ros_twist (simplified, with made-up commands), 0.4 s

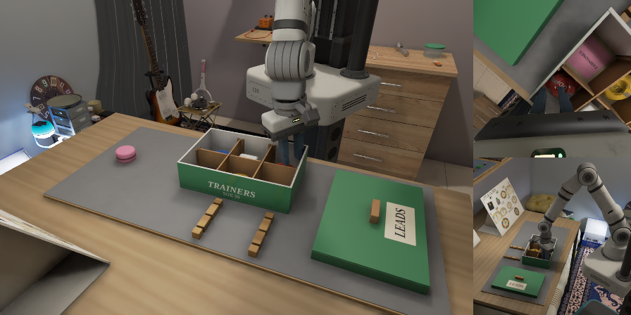R 365 283 60, -13 4 -99, 95 -27 -14, 23. Camera 858 672 456, -54 -64 -54, -76 65 -1

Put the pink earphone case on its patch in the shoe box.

twist: {linear: {x: 0.101, y: -0.122, z: 0.139}, angular: {x: -0.01, y: -0.06, z: 0.00}}
gripper: {position: 0.062}
